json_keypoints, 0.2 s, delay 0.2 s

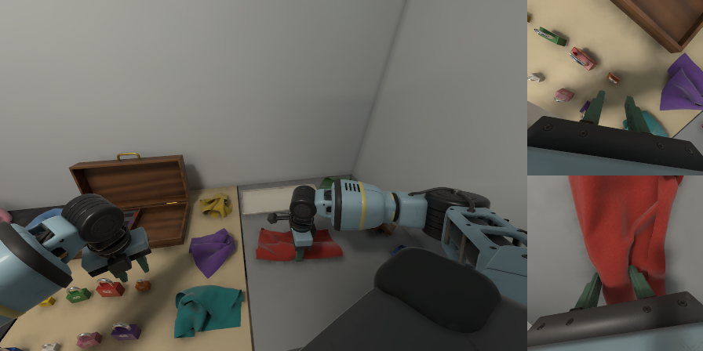R 430 -345 834, -1 0 -100, 88 -47 -1, 48. L 547 88 928, 9 1 -100, 0 -100 -1, 36. Base. Head -31 34. Camera 151 -46 1401, 70 -43 -57, -52 -85 0
{"right": {"points": [431.5, -345.0, 954.0, 399.8, -328.5, 834.5, 460.1, -360.9, 833.6]}, "left": {"points": [535.5, 86.4, 1047.6, 546.7, 59.6, 927.9, 546.5, 115.8, 928.4]}, "base": [0.0, 0.0, 0.000], "head": [-0.549, 0.601]}

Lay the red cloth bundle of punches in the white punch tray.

{"right": {"points": [431.4, -345.2, 953.9, 402.4, -329.9, 834.3, 457.4, -359.6, 833.5]}}
